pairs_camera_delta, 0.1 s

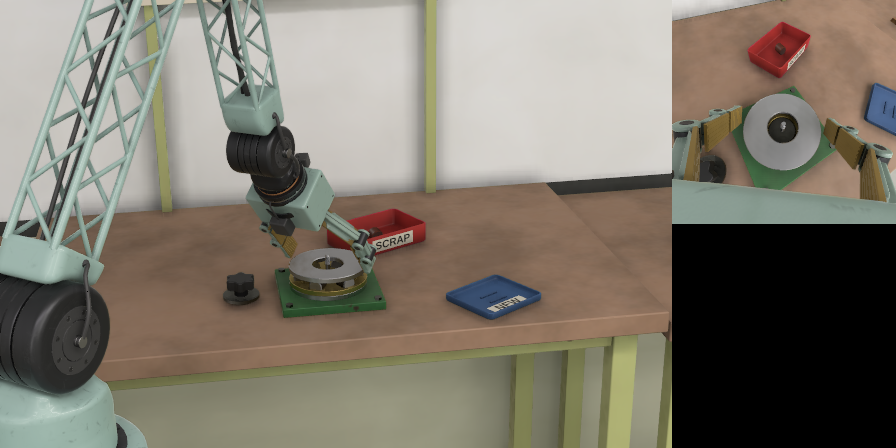R -13 59 2071, 32 53 78, 87 16 -46, 154. Base. Camera 871, -3 -93 -36

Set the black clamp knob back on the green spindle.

position x=-2 y=-13 z=-6 rotation rx=-0.5 ry=-0.4 rz=-0.3 | base forward=+0 left=+0 turn_left=+0.0
